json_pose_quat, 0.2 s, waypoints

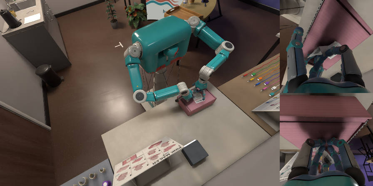R 420 -16 92, 5 47 -88, -66 68 32, 12, tips 0 -11 122, 11 0 122, 0 14 123, -14 0 123. L 433 53 127, 4 -4 -100, 27 96 -3, 0, tips 0 6 110, 76 0 122, 0 -4 111, -75 0 122. Base. Camera 765 -564 1035, -53 21 -82, 51 85 -11
{"right": {"position": [0.420, -0.016, 0.092], "rotation": [0.110, -0.337, 0.909, 0.219], "gripper": 0.012, "thumb": [0.000, -0.011, 0.122], "index": [0.011, 0.000, 0.122], "middle": [0.000, 0.014, 0.123], "ring": [-0.014, 0.000, 0.123]}, "left": {"position": [0.433, 0.053, 0.127], "rotation": [0.022, 0.134, 0.991, -0.019], "gripper": 0.000, "thumb": [0.000, 0.006, 0.110], "index": [0.076, 0.000, 0.122], "middle": [0.000, -0.004, 0.111], "ring": [-0.075, 0.000, 0.122]}, "base": [0.000, 0.000, 0.000]}

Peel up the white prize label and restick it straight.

{"right": {"position": [0.420, -0.015, 0.080], "rotation": [0.105, -0.336, 0.910, 0.219], "gripper": 0.031, "thumb": [0.000, -0.031, 0.128], "index": [0.027, 0.000, 0.128], "middle": [0.000, 0.014, 0.124], "ring": [-0.014, 0.000, 0.124]}, "left": {"position": [0.438, 0.053, 0.131], "rotation": [0.021, 0.133, 0.989, -0.060], "thumb": [0.000, -0.007, 0.099], "middle": [0.000, 0.016, 0.089]}}
